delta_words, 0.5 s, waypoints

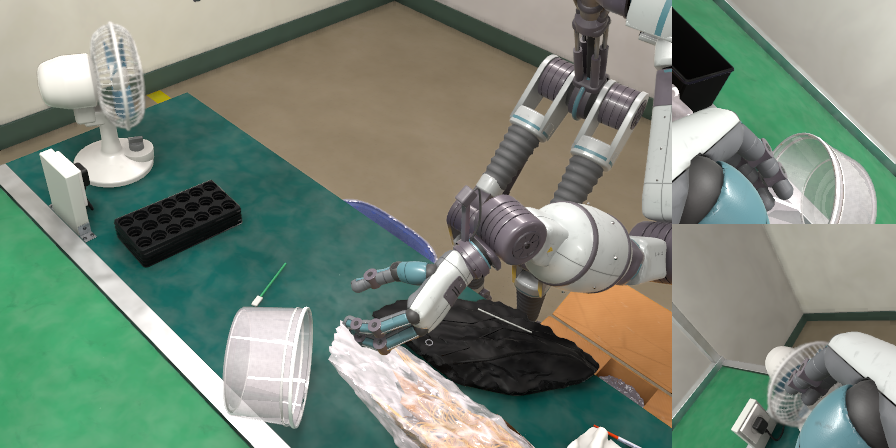R -163 537 1239, -26 60 -76, -87 20 46, 119, tips 21 -14 152, 30 130 154, 6 130 155. L 88 798 728, -87 44 22, 12 -25 96, 46, tips 21 -25 153, 30 -91 155, 6 -91 155. Camera 961, 4 66 75, 100 -6 0

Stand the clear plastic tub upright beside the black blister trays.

R right 0 L left 19 down 22 away 2 tipaway 0 open 1t500501500i500500500m500499500
